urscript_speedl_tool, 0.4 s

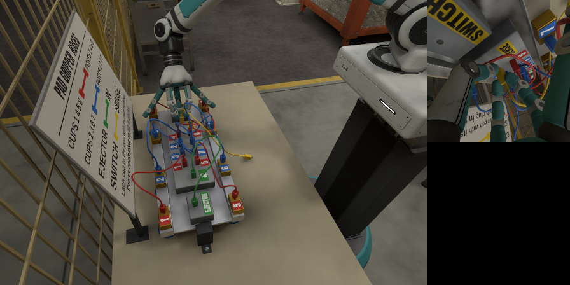R -98 536 630, 14 79 -60, 18 -61 -77, 15, tips 0 -14 146, 112 -36 129, 11 12 147, -11 12 147, -111 -36 131. Base. Camera 668, 1 73 69, 100 -1 0

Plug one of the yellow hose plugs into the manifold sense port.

speedl(in_tool([0.000, -0.001, 0.003, 0.00, 0.00, 0.00]), a=5)
rq_move(221)
set_thumb([0.000, 0.000, 0.000])
set_index([0.000, 0.000, -0.002])
set_middle([-0.005, 0.000, -0.003])
set_ring([0.005, 0.000, -0.005])
set_little([0.000, 0.000, 0.000])
set_base([0.000, 0.000, 0.000])
